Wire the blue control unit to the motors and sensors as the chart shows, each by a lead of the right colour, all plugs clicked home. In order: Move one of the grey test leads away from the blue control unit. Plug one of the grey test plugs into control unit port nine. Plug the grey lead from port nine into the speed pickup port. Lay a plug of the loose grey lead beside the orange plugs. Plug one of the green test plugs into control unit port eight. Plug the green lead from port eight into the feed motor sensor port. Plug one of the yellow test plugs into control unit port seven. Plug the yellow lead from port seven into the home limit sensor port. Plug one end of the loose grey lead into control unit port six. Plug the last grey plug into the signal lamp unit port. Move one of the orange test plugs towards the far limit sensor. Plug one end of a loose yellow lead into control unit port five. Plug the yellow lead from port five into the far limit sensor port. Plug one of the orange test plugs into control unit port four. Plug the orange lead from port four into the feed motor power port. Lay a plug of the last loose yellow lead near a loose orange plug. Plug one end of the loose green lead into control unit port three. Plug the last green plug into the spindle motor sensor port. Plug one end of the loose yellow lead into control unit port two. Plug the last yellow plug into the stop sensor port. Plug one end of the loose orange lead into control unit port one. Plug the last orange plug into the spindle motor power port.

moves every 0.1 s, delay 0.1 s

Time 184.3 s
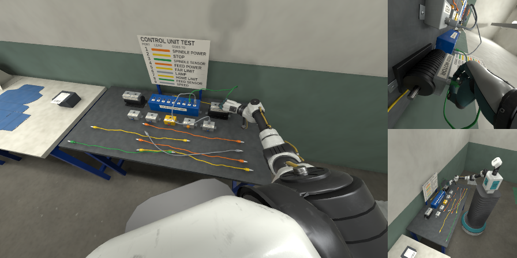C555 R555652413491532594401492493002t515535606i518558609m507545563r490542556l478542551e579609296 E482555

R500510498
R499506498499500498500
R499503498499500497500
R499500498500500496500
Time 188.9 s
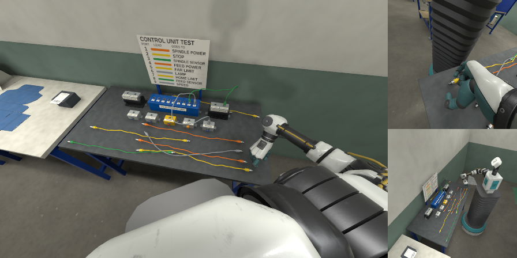C556 R588663308524592470416504446027t516517609i516575609m507543574r490540566l479539559e612589268 E482555

Rt501504499i501495500
Ri501496500
Ri500497500
Rt500503500
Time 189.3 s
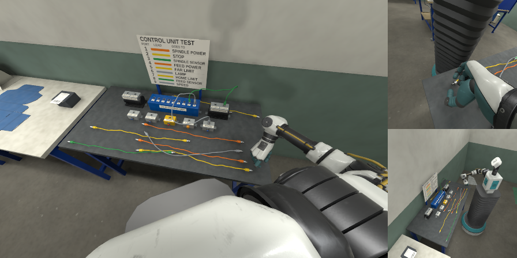C556 R589663308525592469416505446018t517523606i517568608m507543574r490540566l479539559e612588268 E482555

R498499501
Rt500501499i500498499
Rt500504499i501494498m500500498r500500498l500500498
R499499500t500501500i500499500m500501500r500499500l500501500
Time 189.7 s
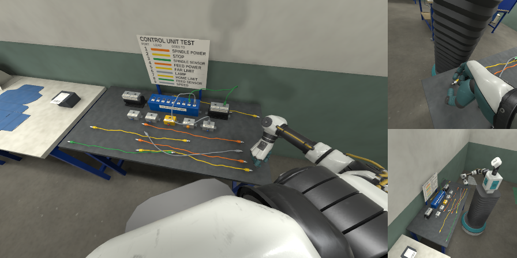C556 R589663308525592469416505446013t517526606i518565607m507543574r490540566l479539559e612589268 E482555

Ri500502501m500500501r500500501l500500501
Rr500500501
B500500503
B502502510
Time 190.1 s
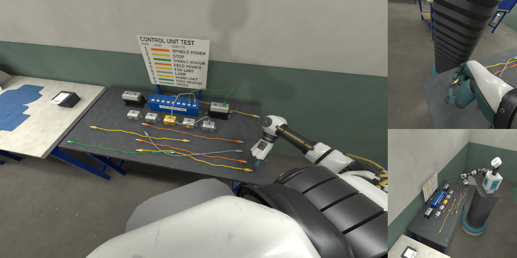C556 R589663308525592469416505446014t517527606i518567608m507543575r490540566l479539560e612589268 E482555

B504503521
B506505533
B508507544
B510509554
